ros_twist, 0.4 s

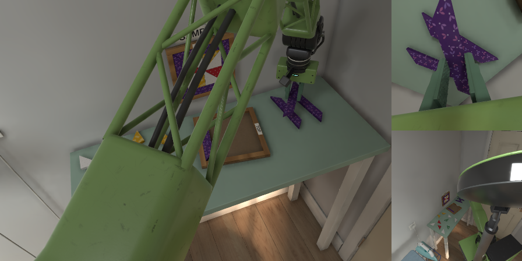R 1022 -204 60, 0 0 -100, 12 99 0, 26. Base. Camera 244 -181 759, 62 27 -74, 27 -96 -12

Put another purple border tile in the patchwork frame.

twist: {linear: {x: -0.091, y: 0.244, z: -0.001}, angular: {x: 0.01, y: -0.01, z: -1.22}}
gripper: {position: 0.000}
cmd_vel: {linear: {x: 0.000, y: 0.000}, angular: {z: 0.000}}
